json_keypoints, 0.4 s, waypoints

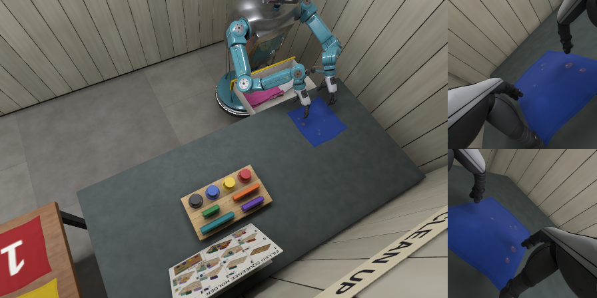R 642 -124 874, 0 0 -100, 100 -4 0, 96, tips 15 -8 124, 21 99 126, 4 105 125. L 648 54 874, 0 0 -100, -100 5 0, 96, tips 15 8 124, 21 -101 125, 4 -104 125. Base. Camera 1063 -953 2016, -33 26 -91, 52 85 6
{"right": {"points": [641.7, -123.6, 994.3, 584.3, -121.4, 874.2, 699.8, -126.5, 874.5], "thumb": [15.4, -8.5, 124.2], "index": [21.0, 98.9, 126.3], "middle": [3.9, 105.5, 125.2]}, "left": {"points": [647.8, 53.9, 993.6, 590.5, 56.9, 873.3, 706.0, 51.4, 873.8], "thumb": [15.0, 8.2, 124.1], "index": [21.2, -101.1, 125.4], "middle": [4.4, -103.7, 125.2]}, "base": [0.0, 0.0, 0.000]}

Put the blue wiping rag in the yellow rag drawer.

{"right": {"points": [668.7, -124.6, 986.3, 617.0, -122.3, 865.8, 722.4, -126.0, 866.7], "thumb": [15.5, -1.1, 124.2], "index": [20.9, 98.0, 125.3], "middle": [4.0, 96.2, 125.2]}, "left": {"points": [673.9, 53.0, 985.4, 623.5, 54.4, 865.0, 726.3, 51.2, 865.9], "thumb": [15.0, 1.2, 124.4], "index": [21.2, -95.1, 125.5], "middle": [4.4, -97.0, 125.2]}, "base": [0.2, 0.0, 0.000]}
